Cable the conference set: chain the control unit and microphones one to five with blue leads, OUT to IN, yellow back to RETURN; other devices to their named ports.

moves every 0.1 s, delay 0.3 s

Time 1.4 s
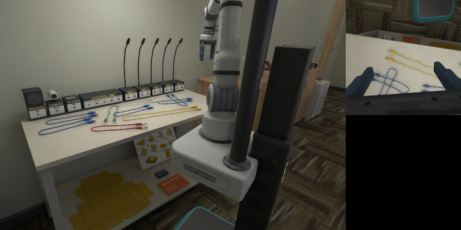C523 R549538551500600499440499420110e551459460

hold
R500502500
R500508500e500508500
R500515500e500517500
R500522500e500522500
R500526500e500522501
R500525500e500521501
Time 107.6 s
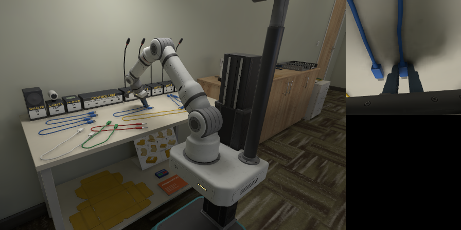C523 R458624582532590528435500576015e489520504

R489468499500487500500
R479470498500475500500
R472481497500467500500
R470493497500464500500
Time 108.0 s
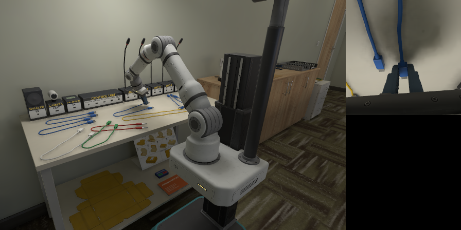C523 R456615582530590530429500570015e490516501

R469499498500464500500
R469499498500464500500
R469499498500463500500
R469500498500463500500
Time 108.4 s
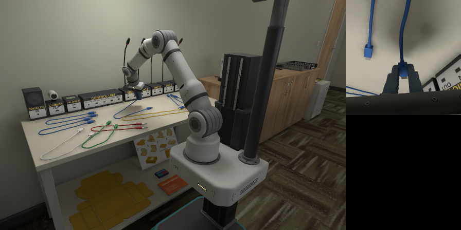C523 R442610581509591542402500520015e491511496

R469500498500463500500
R469502500500464500500
R469507505500468500500
R470512509500473500500
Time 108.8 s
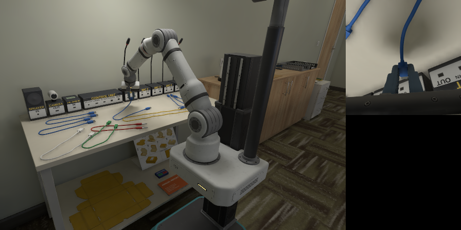C523 R431610580489591541404501472015e492511495

R476515512500483501500
R485514512500492501500
R493509507
R498503502
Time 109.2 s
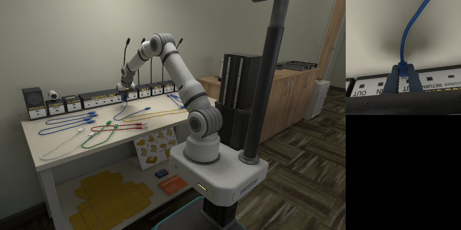C523 R417615583473591533422500437015e488518501

hold
hold
R497500506
R493500511
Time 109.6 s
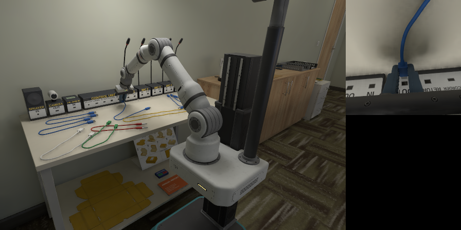C523 R416617584473591532423499437015e486520503

R492501511500500499500
R493500509
R494499508501500500500
R495500507
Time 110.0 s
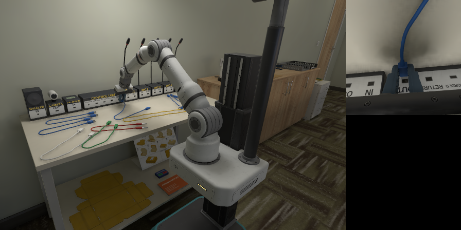C523 R414617588473591532423500437015e485524505

R496500504
hold
hold
R499499501
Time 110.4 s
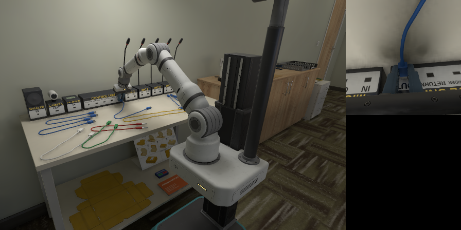C523 R412617590474591533423500437015e483527506

R499499502
R497499504
R495500506501500501500
R494500508502500502500
R494500508
R492500510503500502500
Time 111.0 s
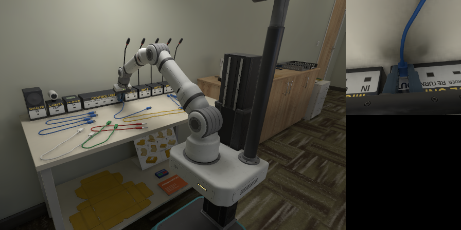C523 R411617591474591533423500437015e483528507

R491500511
hold
hold
R495500506
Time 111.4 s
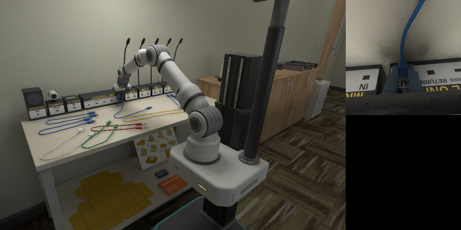C523 R410617592473590533423500437015e482529508

R497500503502500502500
R499500501501500501500
R500499499500500500500
R501499498
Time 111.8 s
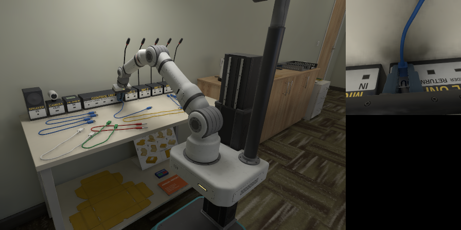C523 R410617592473590533423500436015e482529507

hold
hold
R501499498499500500513
hold
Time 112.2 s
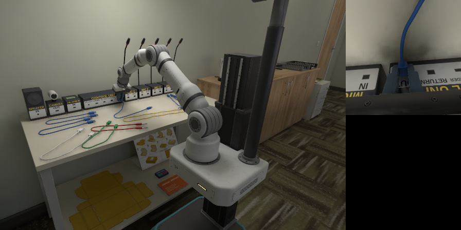C523 R410617592473590533423500436015e483528507

hold
hold
hold
hold
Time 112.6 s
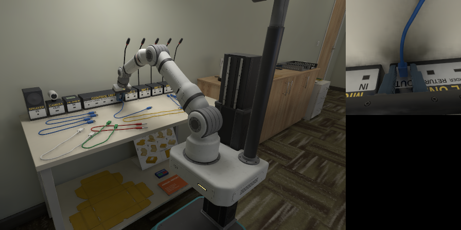C523 R411617592473591533423500436028e483528507

R505489496500502500504
R513479490500505500500
R527476485500516500500
R539483482500527500500
R545491482500533500500
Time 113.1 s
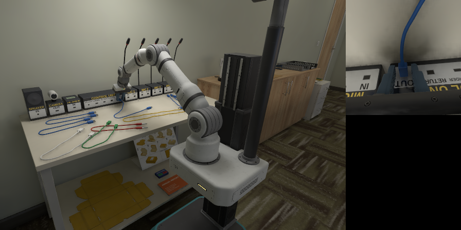C523 R413612590474590534421500439032e485524505

R547497483499536500500
R547501485499538500500
R547501485499538499500
R547500485500537499500
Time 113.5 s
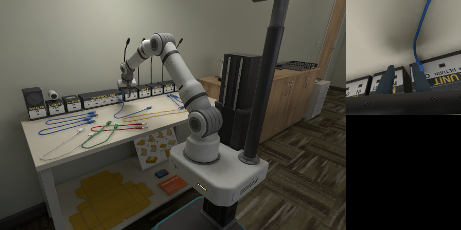C523 R431607583491590542402499480032e491512496

R547501485500537499500
R546506485499536500500
R541511487499533500500
R527518491500522499500
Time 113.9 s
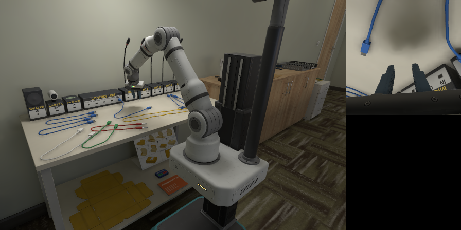C523 R449608578512590541404500528032e495507493

R513521495500511499500
R504514498
R502504500500501500500
R500500500
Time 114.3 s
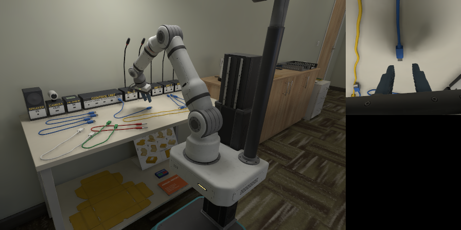C523 R464614573527590533423500564032e496508494

hold
hold
hold
R501509500500501500500
R501517500
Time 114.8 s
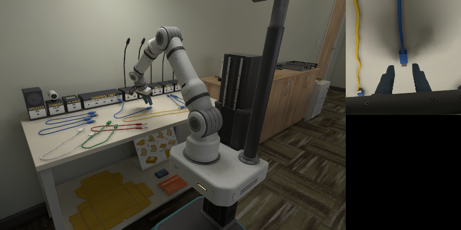C523 R464616573528590533424500565032e496508495

R500519500
R500515500
R500509500
hold
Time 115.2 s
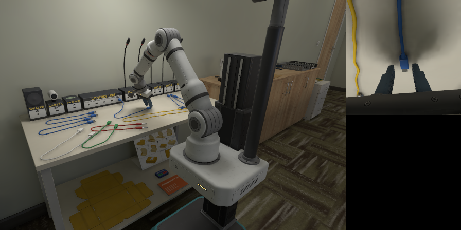C523 R465622573528590532424500565032e494511497

hold
R500500500500500500468
hold
hold
hold
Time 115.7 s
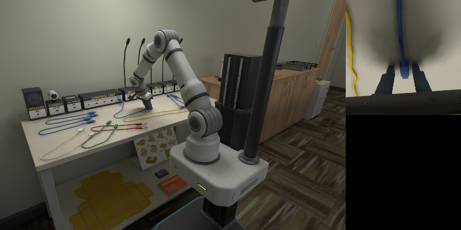C523 R465623573528590532424500565029e494512498

hold
hold
R500498500
R500488500
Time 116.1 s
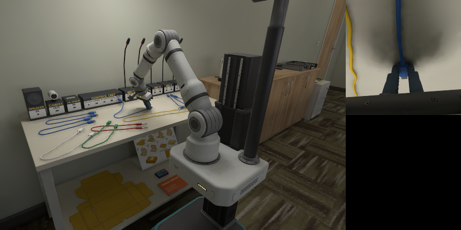C523 R465623573528590532424500565015e494512498

R499477501499499501500
R494469504495494504500
R487468508491488507500
R482479512488480508500
R478492514488473507500
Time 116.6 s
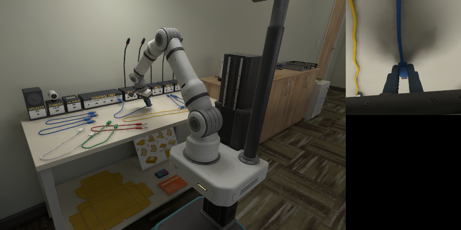C523 R463615574525592530422500562015e497508496

R478499515491469504500
R479500514495467502500
R480500513498466501500
R481500512500466500500
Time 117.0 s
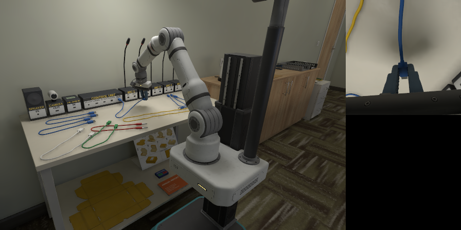C523 R454610580505598519403501525015e498510499

R480500512502466500500
R479500513504467501500
R478500515509468503500
R477501516512471505500
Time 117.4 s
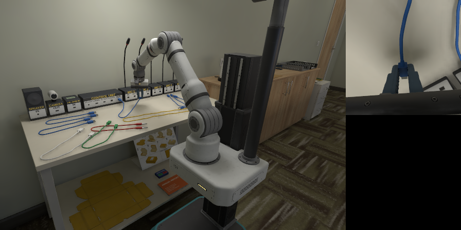C523 R445610585495598520403500475015e496514503

R476507518513478506500
R477514521511485507500
R482516518507492505500
R488513513503497502500
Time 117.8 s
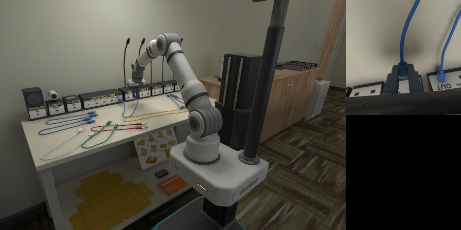C523 R436611591480594529418500443015e495516505

R493507507
hold
R500500500
hold
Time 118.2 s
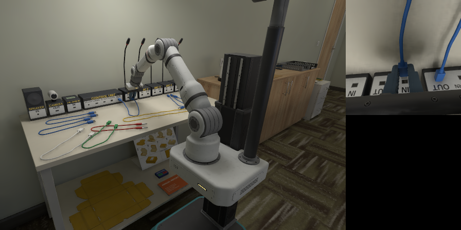C523 R430617597474591533423501437015e493522509

hold
R498500504
R495501509499499500500
R494502510
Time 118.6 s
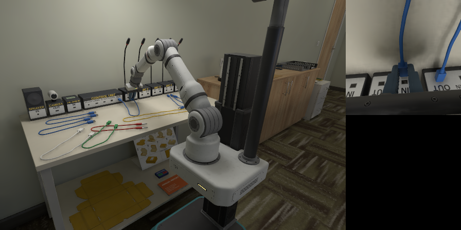C523 R430617597473591533423500437015e493522509

R494500508
R495499506
R495499505
R497500503
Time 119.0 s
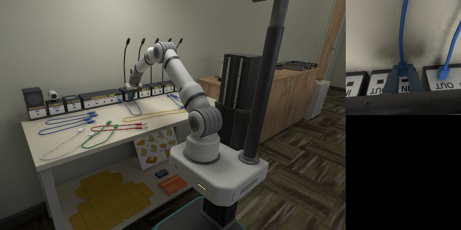C523 R427617601473591532423500436015e491526512

hold
hold
R497500504501500501500
R495500506
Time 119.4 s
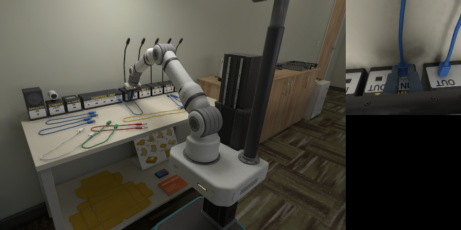C523 R426617602473591532423500436015e490527512

R494500507502500501500
R494500508502500502500
R493500509503500502500
R493500509503500502500
R493500508
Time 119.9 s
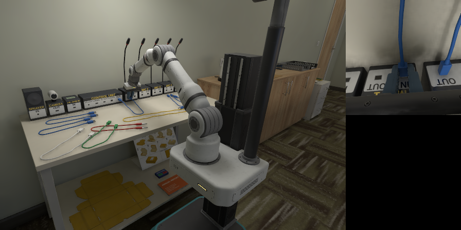C523 R425617603473591533423500436015e490529513

hold
hold
R495500506502500502500
R497500503
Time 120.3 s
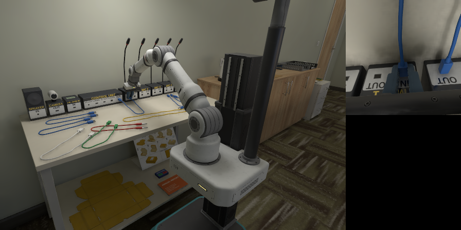C523 R425617604473591533423500436015e489530514

R499500501501500501500
R501499499500500500500
hold
hold
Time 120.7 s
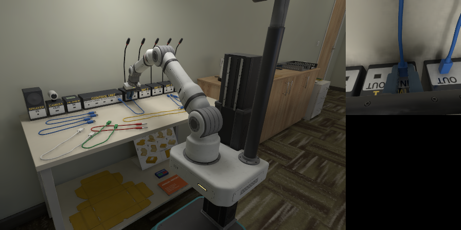C523 R425617604472590533423500436015e490529513

R501499499499500499513
hold
hold
hold
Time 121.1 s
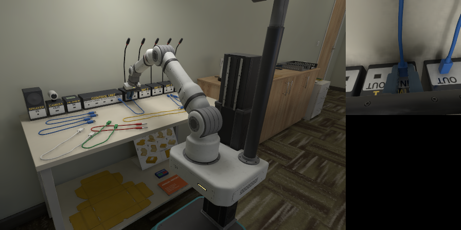C523 R425617604473590533423500436015e490529513

hold
hold
hold
hold
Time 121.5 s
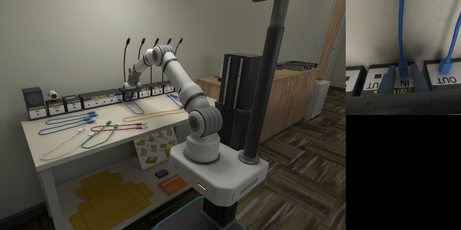C523 R425617604473591532423500436028e490529513

R502490494500501500504
R503480487500503500500
R498477474500509500500
R491483463500515500500
R484490456500519500500
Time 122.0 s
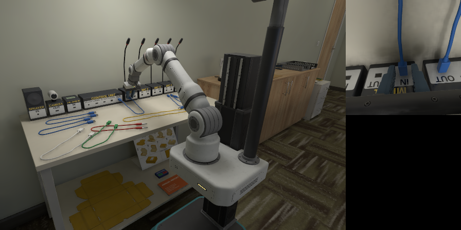C523 R426611600474591533421500439032e491525511

R481496455500522500500
R479500455500523500500
R478500454500523500500
R479500453499524500500
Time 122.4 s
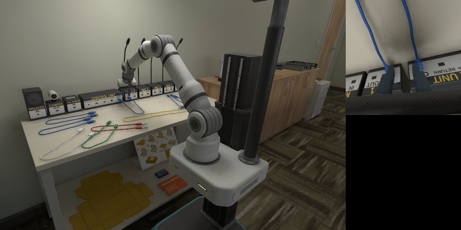C523 R421608584483591539408500460032e488516498

R478500454499524501500
R478500454500524501500
R478500453500524500500
R478501453499523500500
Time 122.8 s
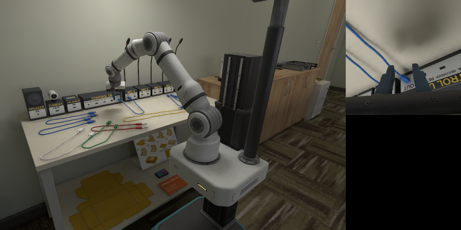C523 R412608564497591542400500494032e480514488

R478501454499523500500
R479500454499524500500
R478500453499524500500
R478500452500524501500
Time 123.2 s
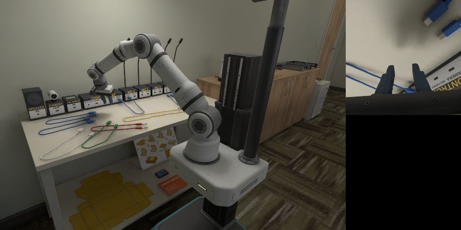C523 R403608543512591541404500529032e471517479

R478501453500524501500
R480506456500522500500
R482513462499519500500
R489518476499512500500
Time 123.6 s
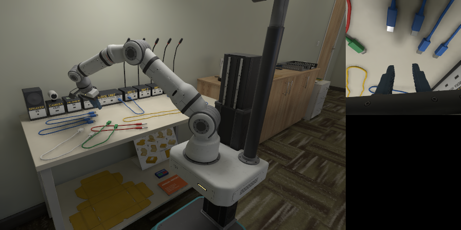C523 R394608523525591534420499561032e462524472

R495519490500506500500
R499513498
hold
hold
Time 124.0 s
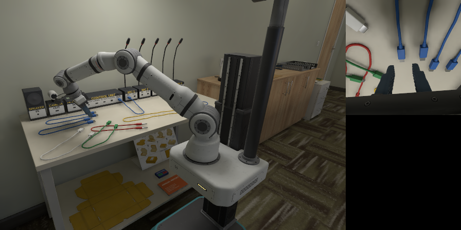C523 R389614511532591528434500575032e455532469

hold
R502508499499500500500
R504516499
R503519500
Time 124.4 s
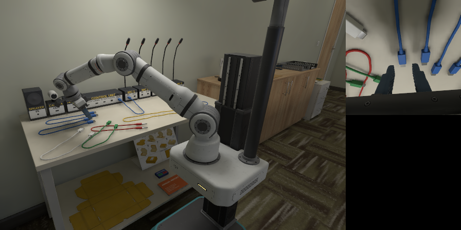C523 R389616511532591528434500575032e455532469

R501516500
R500509500
hold
hold
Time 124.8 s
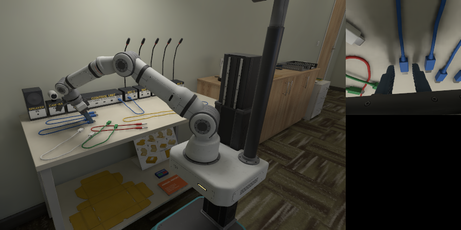C523 R390623511532591527434500575032e454534470

hold
R500500500500500500468
hold
hold
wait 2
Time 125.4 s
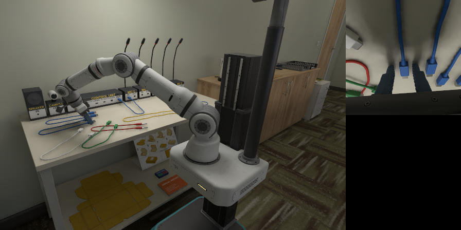C523 R390623511532591527434500575028e454534470

hold
R500498500
R500487500
R503474501
R514466505499497502500
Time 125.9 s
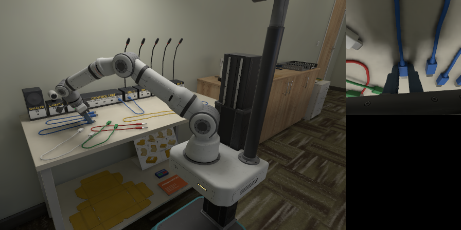C523 R390623511532591527434500575015e454534470

R526467511498492503500
R538477516496489503500
R545489518495487503500
R548495521495486504500
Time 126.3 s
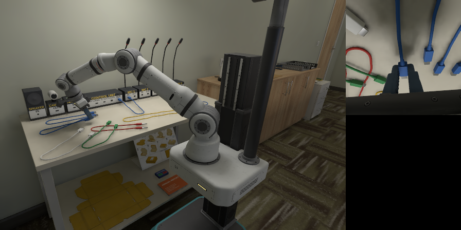C523 R393613513529592528432500573015e461523470

R549495522496485504500
R548495522496485503500
R547496522496486502500
R547496523496486502500
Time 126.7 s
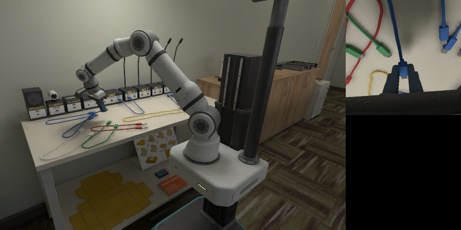C523 R413608521518595526418500558015e479507472

R548497525496486502500
R547497526496485501500
R546497527497485500500
R546497528498485500500
